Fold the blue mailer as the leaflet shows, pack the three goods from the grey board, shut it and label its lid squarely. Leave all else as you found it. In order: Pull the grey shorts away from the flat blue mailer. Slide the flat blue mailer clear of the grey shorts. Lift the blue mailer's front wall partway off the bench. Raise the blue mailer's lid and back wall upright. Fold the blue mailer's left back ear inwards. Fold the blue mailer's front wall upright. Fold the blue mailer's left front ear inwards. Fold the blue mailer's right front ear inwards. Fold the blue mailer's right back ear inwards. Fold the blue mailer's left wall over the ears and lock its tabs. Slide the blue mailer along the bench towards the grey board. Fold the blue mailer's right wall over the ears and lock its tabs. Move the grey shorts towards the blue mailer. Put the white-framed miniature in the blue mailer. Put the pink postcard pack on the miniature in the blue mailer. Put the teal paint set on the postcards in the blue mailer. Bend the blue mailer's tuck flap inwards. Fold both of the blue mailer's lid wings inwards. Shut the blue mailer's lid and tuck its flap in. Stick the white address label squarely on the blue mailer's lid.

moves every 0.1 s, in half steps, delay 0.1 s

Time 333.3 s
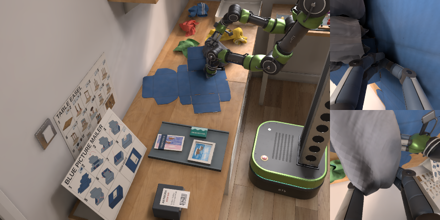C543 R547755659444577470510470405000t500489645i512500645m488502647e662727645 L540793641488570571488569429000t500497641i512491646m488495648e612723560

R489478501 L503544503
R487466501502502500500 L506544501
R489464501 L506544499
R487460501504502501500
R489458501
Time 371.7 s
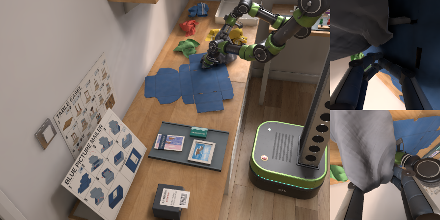C543 R566751670446578468512470405000t500488646i512500645m488501647e675729643 L536792666478566572468565431000t500494640i512488648m488497646e606716576

R566538483504504491500
R561540486504504493500
R557542487503502495500
R550540488503502497500
R546540489
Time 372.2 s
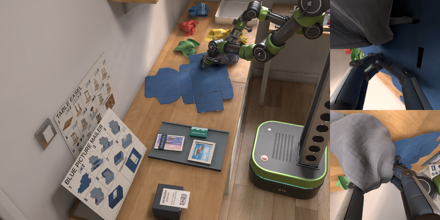C543 R579758667448581472507472404000t500488646i512500645m488501646e688728638 L536791666479565573468566432000t500494640i512489648m488498646e606715576

R544540488500500498500
R542538490
R535528492
R528516495
R524506496
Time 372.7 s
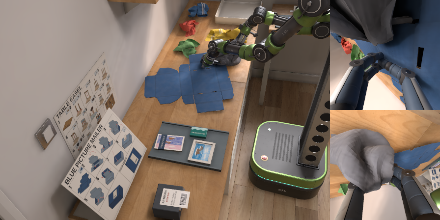C543 R588766665449582473507473404000t500488646i512500645m488501646e698726634 L536791666479565573468566432000t500494640i512489648m488498646e606715576

R519500497
R515498498
hold
hold
R506498501
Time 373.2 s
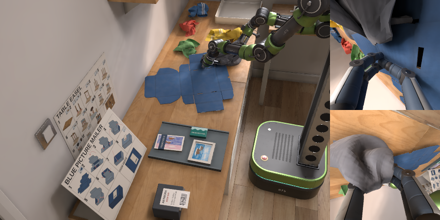C543 R591767664449582473507473404000t500488646i512500646m488500646e701725633 L536791666479565573468566432000t500494640i512489648m488498646e606715576

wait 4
R512498503
R520496503
R524494504
R526494502
R528494503
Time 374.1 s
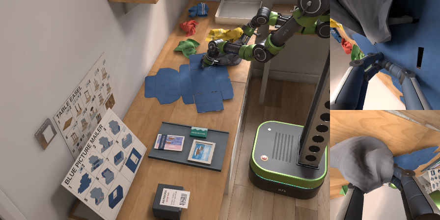C543 R592767664449581473507473404000t500488646i512500646m488500646e702724632 L536791666479565573468566432000t500494640i512489648m488498646e606715576

R530494503
R532492504
R530492503
R526492502
hold
